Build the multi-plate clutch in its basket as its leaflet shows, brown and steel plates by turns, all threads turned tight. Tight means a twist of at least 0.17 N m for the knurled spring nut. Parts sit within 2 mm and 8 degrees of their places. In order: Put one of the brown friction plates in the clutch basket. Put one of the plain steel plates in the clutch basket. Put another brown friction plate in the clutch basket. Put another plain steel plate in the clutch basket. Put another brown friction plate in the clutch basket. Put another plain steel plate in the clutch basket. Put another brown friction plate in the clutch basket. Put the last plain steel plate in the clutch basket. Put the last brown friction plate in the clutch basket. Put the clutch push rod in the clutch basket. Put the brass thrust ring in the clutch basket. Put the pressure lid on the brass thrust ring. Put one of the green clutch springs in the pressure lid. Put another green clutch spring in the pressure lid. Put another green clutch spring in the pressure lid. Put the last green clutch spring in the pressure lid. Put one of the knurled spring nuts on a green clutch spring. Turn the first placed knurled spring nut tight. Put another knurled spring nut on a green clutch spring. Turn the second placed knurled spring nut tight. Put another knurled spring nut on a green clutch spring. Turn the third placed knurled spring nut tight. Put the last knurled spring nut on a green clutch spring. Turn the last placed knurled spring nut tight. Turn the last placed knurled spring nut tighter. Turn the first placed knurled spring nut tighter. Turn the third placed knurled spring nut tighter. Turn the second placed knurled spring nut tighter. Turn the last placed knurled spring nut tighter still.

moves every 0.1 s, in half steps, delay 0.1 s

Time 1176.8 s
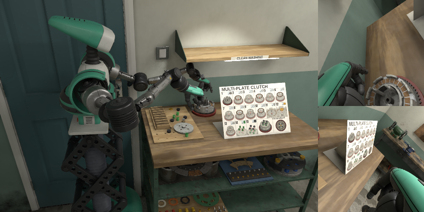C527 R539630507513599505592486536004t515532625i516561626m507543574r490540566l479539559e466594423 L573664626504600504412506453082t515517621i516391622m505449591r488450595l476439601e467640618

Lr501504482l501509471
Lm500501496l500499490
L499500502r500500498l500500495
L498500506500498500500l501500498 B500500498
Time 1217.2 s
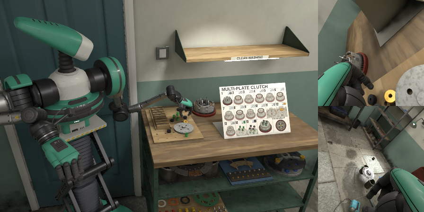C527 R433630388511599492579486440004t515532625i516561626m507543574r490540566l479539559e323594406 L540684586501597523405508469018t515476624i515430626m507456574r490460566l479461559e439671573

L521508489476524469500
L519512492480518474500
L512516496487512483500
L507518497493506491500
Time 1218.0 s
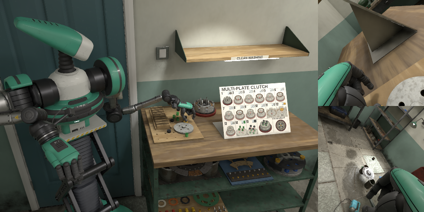C527 R433630388511599492579486440004t515532625i516561626m507543574r490540566l479539559e323594406 L546689583524597505405524482018t515476624i515430626m507456574r490460566l479461559e429671571

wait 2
L500502500
L500506500
L502508501
L502506501
L503504502
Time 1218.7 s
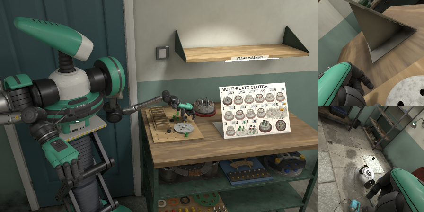C527 R433630388511599492579486440004t515532625i516561626m507543574r490540566l479539559e323594406 L546690583524597505405524482018t515476624i515430626m507456574r490460566l479461559e429671571

L508506502t500501501
L510508503
L509510505
L510512506
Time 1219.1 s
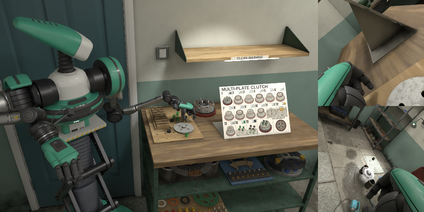C527 R432630388511599492579486440004t515532625i516561626m507543574r490540566l479539559e323594406 L547689583524597505405524482020t515478624i515430626m507456574r490460566l479461559e431671571

L514514508
L516514508t500496500
L516516508
L519516507498502499500t499491499
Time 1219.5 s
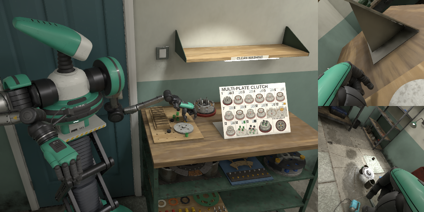C527 R432630388511599492579486440004t515532625i516561626m507543574r490540566l479539559e323594406 L548689583523597505405524482024t516482625i515430626m507456574r490460566l479461559e433671572

L517512506t500492499
L513506505501500498500t500489499
L508488502t500496499
L493466500t500501500
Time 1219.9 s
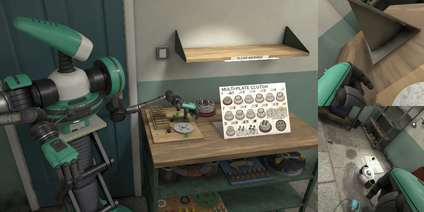C527 R433630388511599492579486440004t515532625i516561626m507543574r490540566l479539559e323595406 L551690584523597504404523483016t515474624i515430626m507456574r490460566l479461559e435671573

L483456497t500503500
L481458496
L487468499
L493482500
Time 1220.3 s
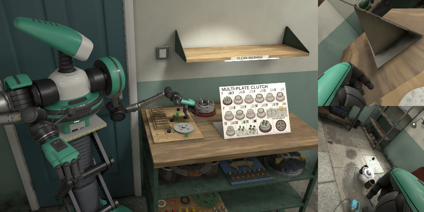C527 R432630388511599492579486440004t515532625i516561626m507543574r490540566l479539559e323594406 L548683584524597504405524483017t515475624i515430626m507456574r490460566l479461559e434671574

hold
hold
hold
L500512500
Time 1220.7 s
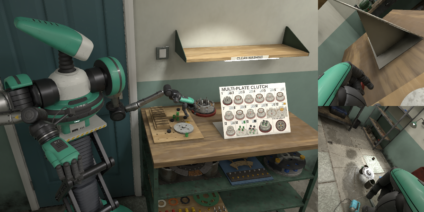C527 R433630388511599492579486440004t515532625i516561626m507543574r490540566l479539559e323594406 L548681584524597504405524483018t515476624i515430626m507456574r490460566l479461559e434670574

L502526501
L501538503
L502540504
L501534503
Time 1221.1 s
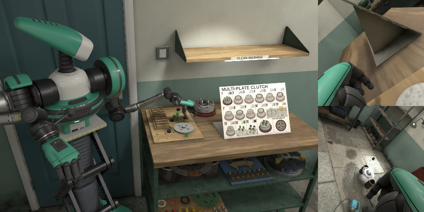C527 R433630388511599492579486440004t515532625i516561626m507543574r490540566l479539559e323594406 L548686584524597504404524483018t515476624i515430626m507456574r490460566l479461559e433671573

L499524502
L500514500
L500508500
L504506500
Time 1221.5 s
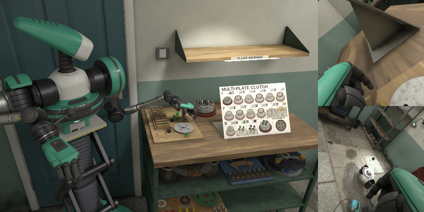C527 R432630388511599492579486440004t515532625i516561626m507543574r490540566l479539559e323594406 L548690585524597504405524483018t515476624i515430626m507456574r490460566l479461559e432671572

L508506502
L512506503
L515506502
L516508500
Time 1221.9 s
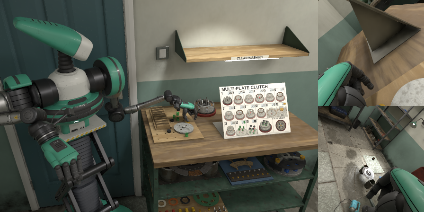C527 R432630388511599492579486440004t515532625i516561626m507543574r490540566l479539559e323594406 L549690585524597504404524483021t515479624i515430626m507456574r490460566l479461559e433671572

L516508500
L512508503t501494500
L509506501t501492500
L504498500t501491500
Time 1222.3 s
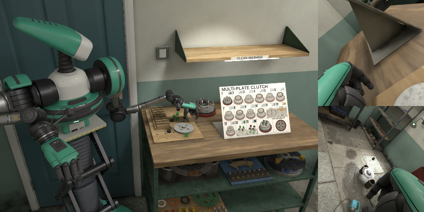C527 R432630388511599492579486440004t515532625i516561626m507543574r490540566l479539559e323594406 L551690585523597504404524483024t514482625i515430626m507456574r490460566l479461559e435671573

L502486501t501492499
L492466502t501498499
L482454499t500502500
L479456497
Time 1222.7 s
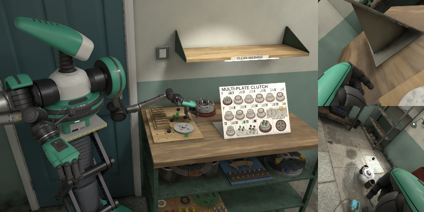C527 R433630388511599492579486440004t515532625i516561626m507543574r490540566l479539559e323594406 L551687585523597504404524483014t515472624i515430626m507456574r490460566l479461559e435671573

L483468497t499503500
L491482499t500502500
hold
hold
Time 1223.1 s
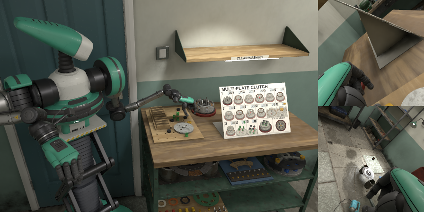C527 R433630388511599492579486440004t515532625i516561626m507543574r490540566l479539559e323594406 L547680584524597504405524483018t515476624i515430626m507456574r490460566l479461559e434670574

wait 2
Lt500504501i500495501
Lt500515502i500483502
Lt500526501i500473500
Lt500529498i501473497
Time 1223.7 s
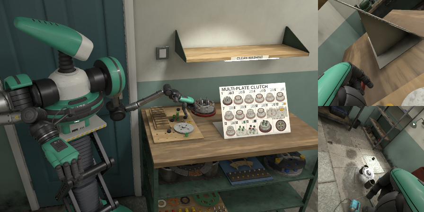C527 R433630388511599492579486440004t515532625i516561626m507543574r490540566l479539559e323594406 L547680585524597504405524483028t515482626i515422627m506456574r490460566l479461559e434670574

Lt500521496i501483496
hold
hold
hold
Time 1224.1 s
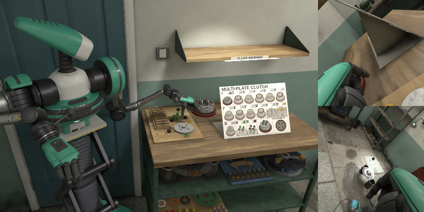C527 R433630388511599492579486440004t515532625i516561626m507543574r490540566l479539559e323594406 L547680585524597504405524483069t515511623i515398625m506456574r490460566l479461559e434670574

L502500501499508502500t500493502i500502501
L502502501499520506500t500487502i499508501
L502506504498536511500t500485500i499511500
L504508505497548512500t500488496i500510496
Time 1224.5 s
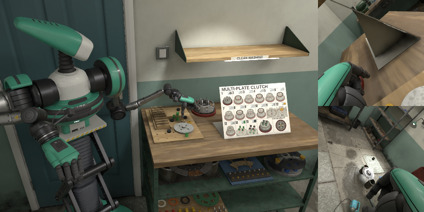C527 R433630388511599492579486440004t515532625i516561626m507543574r490540566l479539559e323594406 L548680584522597502403522489062t515506624i515402626m506456574r490460566l479461559e435669577

L507508504496558514500t500490490i500509491
L507508504496562514500t501489484i501511484
L503510502498562515500t501491486i501511486
L500512500503560514500t500492493i501507493
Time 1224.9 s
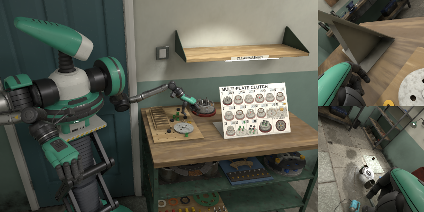C527 R433630388511599492579486440004t515532625i516561626m507543574r490540566l479539559e323594406 L548682585512599494405513527036t516489615i515418616m506456574r490460566l479461559e440661589

L495516497508558510500t499498499i500500501r500500499
L490518494512554507500t500500499i501503499r499500500
L489514496510542506500t501498499i500497500
L492510498507528504500t501497499i500500499m500500499
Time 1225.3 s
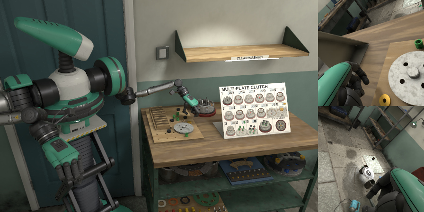C527 R433630388511599492579486440004t515532625i516561626m507543574r490540566l479539559e323594406 L547686585502600497423503564028t516483608i516424610m506456574r490460566l479461559e448654596

L496504500503514502500t500498500i500502499m500500501
Lt499501500i500502498m499500500
L500500500t500497499i501506498m500500498r500500498l500500498
Lt500494498i501507498m500500497r500500497
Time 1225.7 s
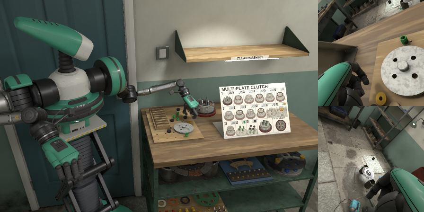C527 R433630388511599492579486440004t515532625i516561626m507543574r490540566l479539559e323594406 L546687584500600500433500574025t516481607i516425608m506456574r490460566l479461559e450653597

L500502500m500500497l501500497
L500512500t500503501i499498501m500500502r500500502l500500502
L499526502498498499500t500504502i499495502r500500502l500500502
L499536502t500503501r500500502
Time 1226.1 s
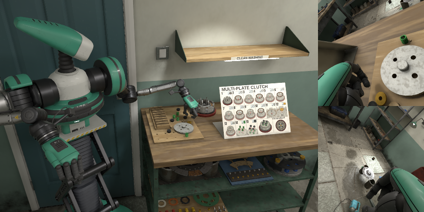C527 R433630388511599492579486440004t515532625i516561626m507543574r490540566l479539559e323594406 L546688584500600500432500574018t516476605i517431606m506456572r490460564l479461558e450653597

L500538500
L500530500
L500520500
hold
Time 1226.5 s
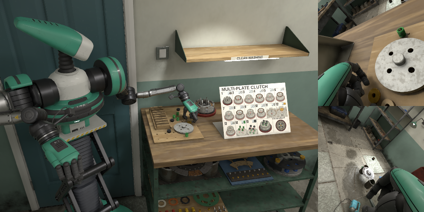C527 R433630388511599492579486440004t515532625i516561626m507543574r490540566l479539559e323594406 L546695585500600499432500573023t516479606i516427608m506456574r490460566l478461559e449655595

hold
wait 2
Lt501497500i501503500
Lt501495500i501505500
Li501505500
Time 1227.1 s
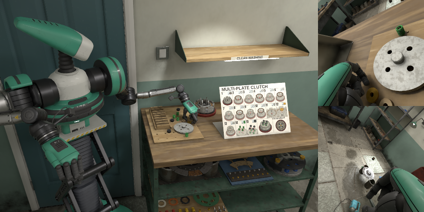C527 R433630388511599492579486440004t515532625i516561626m507543574r490540566l479539559e323594406 L546696585500600500432500573022t516479606i517427608m506456574r490460566l478461559e449655595

Li500505500
Li500505500
Lt500498500i500505500
Lt500497500i500505500
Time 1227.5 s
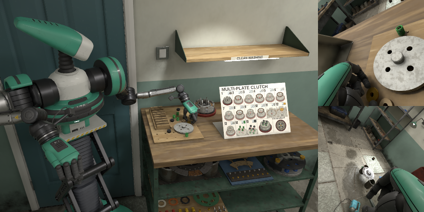C527 R433630388511599492579486440004t515532625i516561626m507543574r490540566l479539559e323594406 L546696585500600500432500573014t517474606i517434608m506456574r490460566l478461559e449655595

Lt501496500i501505500
Lt500496500i500500499
Lt500497500i500499500
Lt500497500
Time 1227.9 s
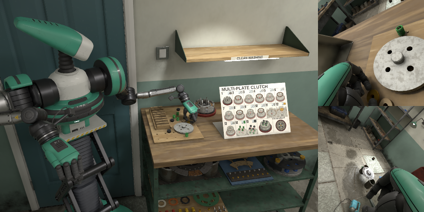C527 R433630388511599492579486440004t515532625i516561626m507543574r490540566l479539559e323594406 L546696585500600500432500573008t518470607i518439608m506456574r490460566l478461559e449655595

Lt500497500i500499500
Lt500496500
hold
Lt500497500
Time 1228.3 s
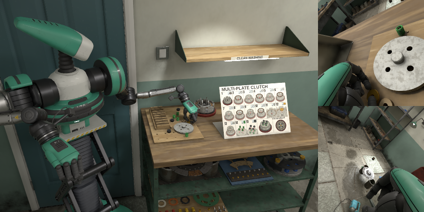C527 R433630388511599492579486440004t515532625i516561626m507543574r490540566l479539559e323594406 L546696585500600500432500573004t517465607i518437608m506456574r490460566l478461559e449655595

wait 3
Lt500499499
Lt500502499i500501500
Lt500500498i500504498m500500498r500499498l501500498
Lt500498500i500505500m500500501r500500501l501500500
Lt500498501m500500501r500500501
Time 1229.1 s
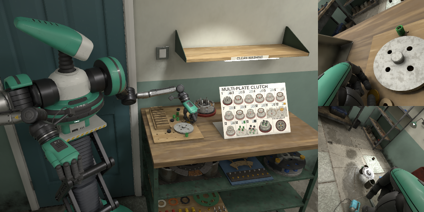C527 R433630388511599492579486440004t515532625i516561626m507543574r490540566l479539559e323594406 L546696585500600500432500573002t517464605i518438607m506456573r490460565l479461559e449655595

Li500504501
Lt500499500i501505500
Lt500499500i501505500
Lt500497500i501505500
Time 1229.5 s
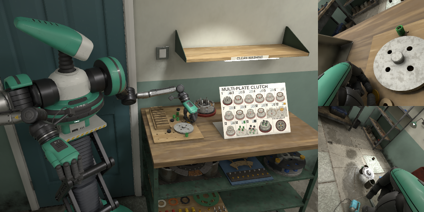C527 R433630388511599492579486440004t515532625i516561626m507543574r490540566l479539559e323594406 L546696585500600500432500573000t518461606i519445608m506456574r490460566l479461559e449655595

Lt500497500
Lt500496500
Lt500499499i500503499m500500499
Lt500498498i500503498m500500497r500500497l500500498
hold
Lm500500497r500500497l500500497
hold
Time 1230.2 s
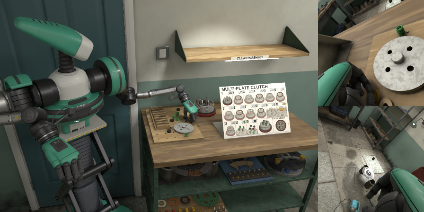C527 R433630388511599492579486440004t515532625i516561626m507543574r490540566l479539559e323594406 L546696585500600500432500573000t517460606i519448608m506456572r490460563l479460557e449655595

Lt500503500i499497500l500500499
Lt499512501i498486500m500500502r500500502l500500502
Lt499516500i497480500l501501503
Lt500513499i498484500m500500502r500500502
Lt500509500m500500502r500500502l500500502
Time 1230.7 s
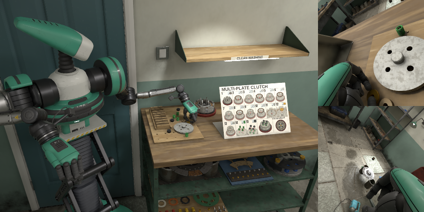C527 R433630388511599492579486440004t515532625i516561626m507543574r490540566l479539559e323594406 L546696585500600500432500573009t516470607i518435608m506456572r490460564l479461558e449655595

hold
Li500499500
hold
hold
L500492500
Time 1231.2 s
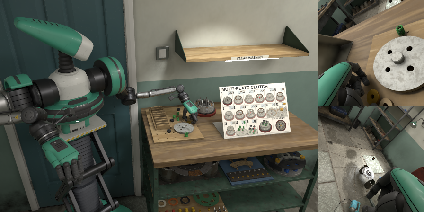C527 R433630388511599492579486440004t515532625i516561626m507543574r490540566l479539559e323594406 L546696585500600500432500573022t517479607i517427608m506456574r490460566l478461560e449655595

L499484502
L499468502
L500460500502502501500
L500460500
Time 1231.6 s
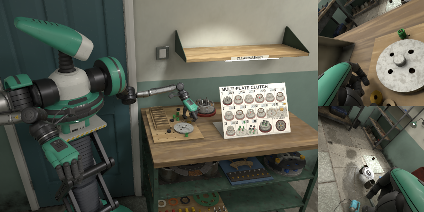C527 R433630388511599492579486440004t515532625i516561626m507543574r490540566l479539559e323594406 L546692585500600500432500573022t517479607i517427608m506456574r490460566l478461560e449654596

L500472500
L500484500
hold
hold
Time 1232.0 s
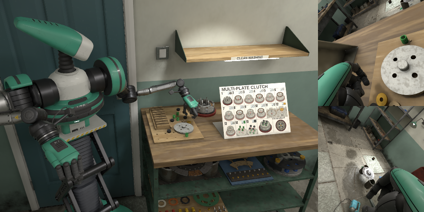C527 R433630388511599492579486440004t515532625i516561626m507543574r490540566l479539559e323594406 L546687585500600500432500574022t517479607i517427608m506456574r490460566l478461560e450653597

hold
L499512502
L495526504
L495538504498500499500
L497538501
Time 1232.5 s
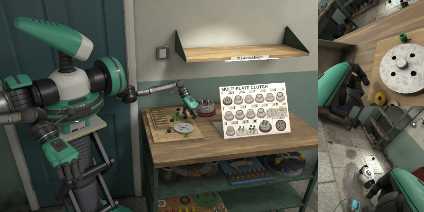C527 R433630388511599492579486440004t515532625i516561626m507543574r490540566l479539559e323594406 L546688585500600500432500574022t517479607i517427608m506456574r490460566l478461560e450653597

L498532499
L500520500
hold
L500502500
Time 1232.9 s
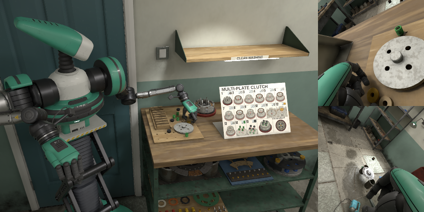C527 R433630388511599492579486440004t515532625i516561626m507543574r490540566l479539559e323594406 L545696585500600500432500574022t517479607i517427608m506456574r490460566l478461560e449655595

hold
hold
Lt501495500i501505500
hold
Li500505500
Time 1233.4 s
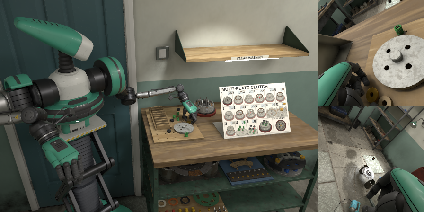C527 R433630388511599492579486440004t515532625i516561626m507543574r490540566l479539559e323594406 L545696585500600500432500574021t517478607i517428608m506456574r490460566l478461560e449655595

Lt500498500i500505500
Li501505500
Lt500498500i501505500
Lt500497500i500505500
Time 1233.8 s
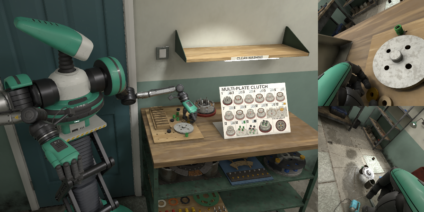C527 R433630388511599492579486440004t515532625i516561626m507543574r490540566l479539559e323594406 L545696585500600500432500574012t517473607i518436608m506456574r490460566l478461560e449655595

Lt500496500i500505500
Lt500496500i500505500
Lt500496500i500505500
Lt500497500i500505500
